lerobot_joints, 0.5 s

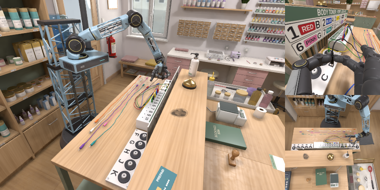R joints -50 63 7 84 -71 89 -119, 651 400 120, 57 -76 -30, -80 -60 0, 4, tips 0 -15 158, 30 95 176, 0 12 160, -30 101 174. Torso joints 591. Camera 1168 -727 682, -46 72 -52, 83 56 4
{"j1.pos": -49.8, "j2.pos": 63.5, "j3.pos": 7.5, "j4.pos": 84.3, "j5.pos": -71.0, "j6.pos": 89.2, "j7.pos": -118.9, "grip.pos": 2, "thumb_x.pos": 0.0, "thumb_y.pos": -14.6, "thumb_z.pos": 157.9, "index_x.pos": 30.3, "index_y.pos": 95.1, "index_z.pos": 176.2, "middle_x.pos": 0.0, "middle_y.pos": 12.5, "middle_z.pos": 160.3, "ring_x.pos": -30.3, "ring_y.pos": 101.4, "ring_z.pos": 173.9, "t1.pos": 590.7}

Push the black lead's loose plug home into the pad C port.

{"j1.pos": -52.8, "j2.pos": 73.1, "j3.pos": 2.1, "j4.pos": 72.8, "j5.pos": -78.2, "j6.pos": 91.5, "j7.pos": -122.9, "grip.pos": 0, "thumb_x.pos": 0.0, "thumb_y.pos": -6.9, "thumb_z.pos": 153.7, "index_x.pos": 30.3, "index_y.pos": 94.8, "index_z.pos": 176.3, "middle_x.pos": 0.0, "middle_y.pos": 0.3, "middle_z.pos": 153.0, "ring_x.pos": -30.3, "ring_y.pos": 101.2, "ring_z.pos": 174.0, "t1.pos": 590.7}
